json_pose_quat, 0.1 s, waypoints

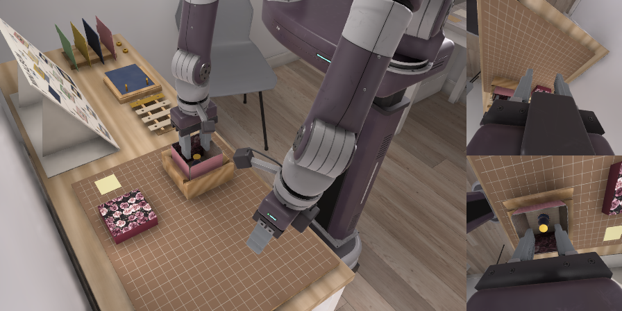R 434 -19 99, 0 0 -100, 100 1 0, 42. L 490 315 194, 16 -20 -97, 94 33 8, 46. Base. Camera 763 594 743, -42 -59 -69, -83 56 3
{"right": {"position": [0.434, -0.019, 0.099], "rotation": [0.002, -0.703, -0.712, -0.001], "gripper": 0.042}, "left": {"position": [0.490, 0.315, 0.194], "rotation": [0.124, 0.577, 0.806, -0.036], "gripper": 0.046}, "base": [0.000, 0.000, 0.000]}

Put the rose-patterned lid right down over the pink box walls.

{"right": {"position": [0.444, -0.019, 0.122], "rotation": [0.003, -0.703, -0.711, 0.002], "gripper": 0.032}, "left": {"position": [0.498, 0.303, 0.190], "rotation": [0.136, 0.612, 0.778, -0.035]}}
